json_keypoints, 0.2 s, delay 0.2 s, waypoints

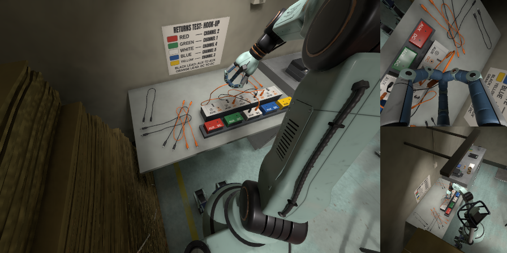R 451 -136 1102, 12 45 -89, 98 11 19, 0, tips 0 -10 133, 3 2 133, -7 3 132. Base. Camera 39 188 1503, 51 -17 -85, -31 -95 0
{"arm": {"points": [436.3, -190.1, 1208.2, 441.4, -137.5, 1100.0, 460.9, -135.3, 1103.8], "thumb": [0.0, -10.5, 133.1], "index": [2.7, 2.4, 133.1], "middle": [-7.2, 3.0, 132.3]}, "base": [0.0, 0.0, 0.000]}

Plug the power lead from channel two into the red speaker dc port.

{"arm": {"points": [373.9, -175.4, 1164.6, 399.0, -89.1, 1084.3, 421.0, -92.9, 1090.4], "thumb": [0.0, 1.6, 124.6], "index": [-13.3, -7.9, 118.9], "middle": [7.7, -4.4, 120.5]}, "base": [-0.4, 0.7, 0.000]}
